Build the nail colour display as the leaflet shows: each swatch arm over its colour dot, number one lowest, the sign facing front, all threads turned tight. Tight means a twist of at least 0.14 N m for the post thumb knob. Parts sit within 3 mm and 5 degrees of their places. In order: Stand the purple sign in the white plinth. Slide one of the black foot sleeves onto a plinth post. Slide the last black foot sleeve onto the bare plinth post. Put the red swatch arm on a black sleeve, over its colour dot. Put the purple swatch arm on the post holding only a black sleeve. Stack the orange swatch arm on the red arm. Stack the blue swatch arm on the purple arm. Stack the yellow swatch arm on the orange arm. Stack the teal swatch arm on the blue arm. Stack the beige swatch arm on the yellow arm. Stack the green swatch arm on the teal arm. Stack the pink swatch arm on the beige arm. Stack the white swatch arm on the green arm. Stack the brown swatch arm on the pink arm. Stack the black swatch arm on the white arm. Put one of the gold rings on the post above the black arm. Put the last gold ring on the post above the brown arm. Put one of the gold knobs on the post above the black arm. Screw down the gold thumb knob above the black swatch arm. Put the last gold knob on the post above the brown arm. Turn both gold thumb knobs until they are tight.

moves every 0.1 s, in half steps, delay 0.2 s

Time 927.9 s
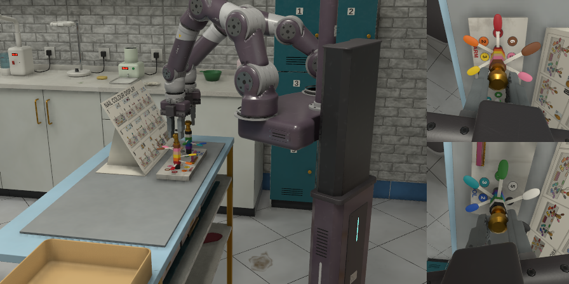C517 R477633731500600500400500508027e530532718 L469633690501600501417500556026e498517663

R504498501500608500500 L502498501499610504500
R506498502499610502500 L502498501499612504500
R506498502499608502500 L502498501499610502500
R506498502500608500500 L502498501500610500500
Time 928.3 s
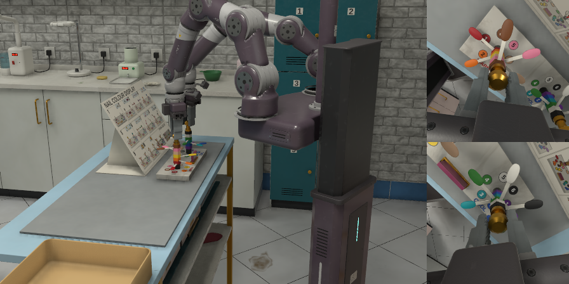C517 R477633731500600500436500577027e530532718 L469633690500600500484500599026e498517664

R506498502500608500500 L502498501499610502500
R506498502500610500500 L502498501499610502500
R506498502500608500500 L501498502499610502500
R506498502500608500500 L501498502499612502500
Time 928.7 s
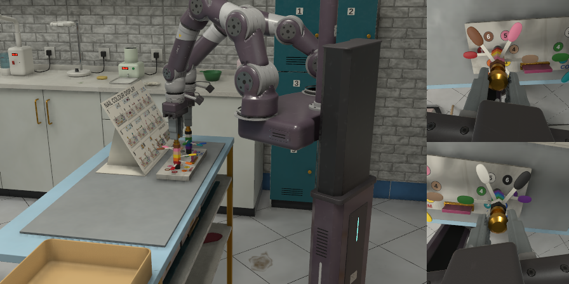C517 R477633731500600500509500600027e530532718 L469633690500600500560500580026e498517664

R506498500500610500500 L501498502499612502500
R506498500499610502500 L501498502499610502500
R506498500499608502500 L503498503499610502500
R504496499499608502500 L503496503499610502500
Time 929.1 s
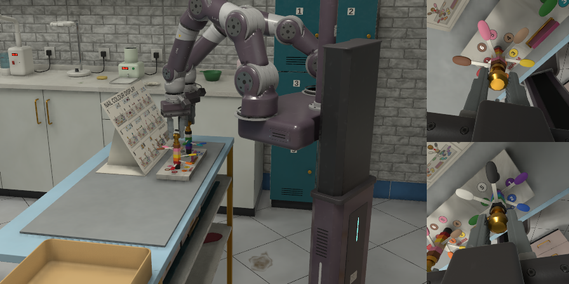C517 R477633732500600501578500563027e530532718 L469633689501600500599499512026e497517664

R504496499499608502500 L503496503501612502500
R504496499499608502500 L503496503501612502500
R504496499499608502500 L503496503501610502500
R504496499499610504500 L503496503501610502500
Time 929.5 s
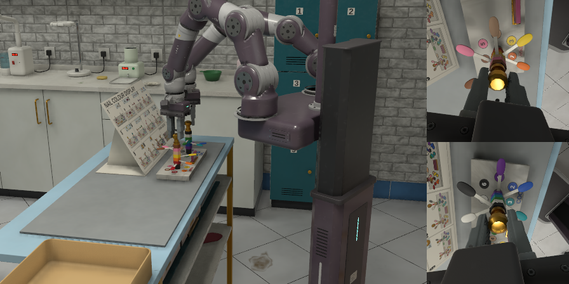C517 R477633732501600501599499490027e530532718 L468633690501600500577499437026e497517664

R504496499499608504500 L504496501501610502500
R502496499499596502500 L504496501501600502500
R502496499499570502500 L504496501501572502500
R502496501499546502500 L504496501502548501500
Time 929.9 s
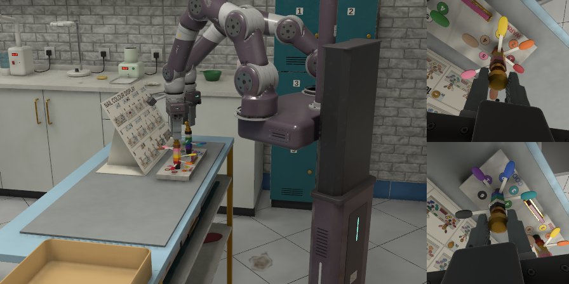C517 R477633731501600500564500424027e530532718 L468633690500600500510500401026e497517664

R502496501502538501500 L504496501502538501500
R502496501502536501500 L504496501500536500500
R502496501499536502500 L504496501500536500500
R502496501499530502500 L504496501500532500500
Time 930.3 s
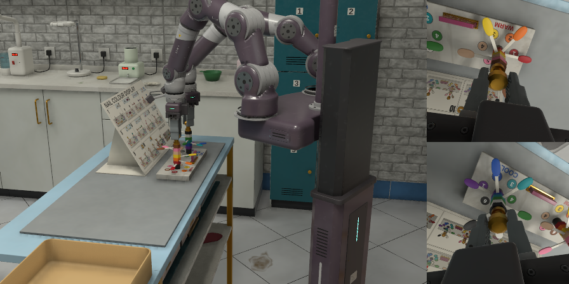C517 R477633731501600500538500407027e530532718 L468633690500600500479500402026e497517664

R502496501499518502500 L504496501500518500500
hold
hold
R502496501502498501510 L504496501500500500510
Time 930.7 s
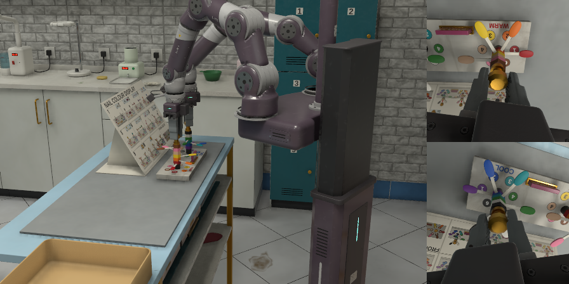C517 R477633731500600500524500403027e530532718 L468633690500600500464500407026e497517664

R502496501502498501508 L504496501500500500508
R502498501 L504498501
hold
R504500499500498500500 L502500499500496500500
